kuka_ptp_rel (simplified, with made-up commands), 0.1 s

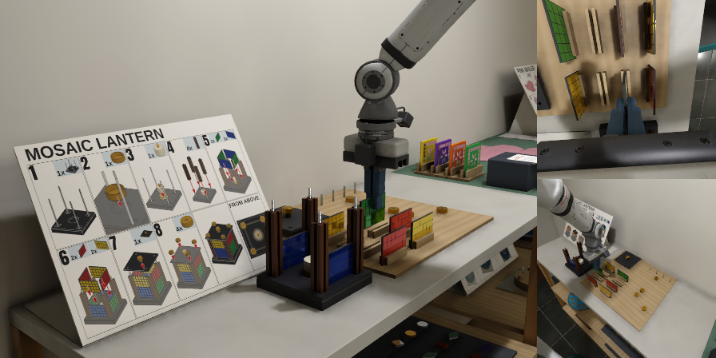R joints -14 31 108 0 41 -68, 555 123 109, 0 0 -100, -99 14 0, 3. Torso joints 544. Camera 119 1107 423, 55 -80 -24, -83 -56 -2

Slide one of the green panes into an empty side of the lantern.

PTP_REL {A1 -0.20, A2 -1.76, A3 -0.96, A4 -0.01, A5 2.60, A6 1.20}
GRIP(0.0)
